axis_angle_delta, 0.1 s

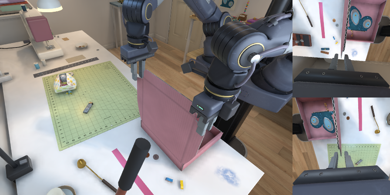R 588 -155 284, 0 0 -100, 100 0 0, 20. L 589 154 285, -1 0 -100, -100 0 1, 20. Base. Camera 883 275 621, -47 -60 -65, -80 60 2

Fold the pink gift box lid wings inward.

right position: 0.0 0.0 -1.0; rotation: -0.01 1.00 0.00 0.1; gripper: 1.6
left position: 0.0 0.0 -1.1; rotation: -0.17 -0.99 0.00 0.6; gripper: 1.6
base: 0.0 0.0 0.0
